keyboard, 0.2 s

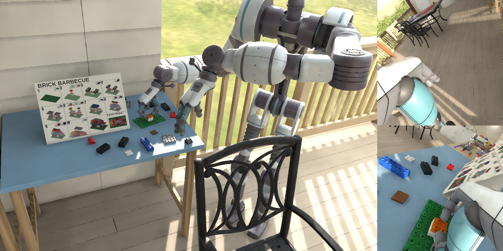R -160 998 1562, 5 99 -10, -81 -2 -59, 14, tips 25 33 133, 26 80 135, 9 56 79. L 48 678 1041, 0 100 0, 54 0 84, 119, tips 21 13 152, 30 -130 154, 6 -130 154. Base. Camera 1803, 4 56 83, 100 -7 0

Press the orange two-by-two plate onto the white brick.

R> r2 x14
